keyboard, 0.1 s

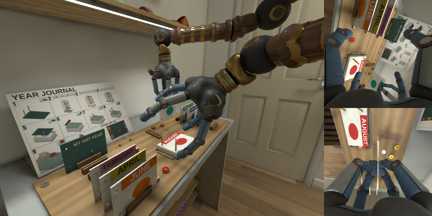R 26 182 716, 8 100 -4, -17 5 98, 5, tips 0 -13 178, 11 1 179, 1 12 178, -11 -1 178. L 23 178 421, -70 67 25, -65 -44 -62, 177, tips 0 99 179, 99 0 179, 0 -98 179, -98 0 179. Base. Camera 1168, 0 30 95, 100 1 0

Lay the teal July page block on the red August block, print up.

R> r6 s23 k1 q1 l1 x5 L> d10 w12 i1 e3 j5
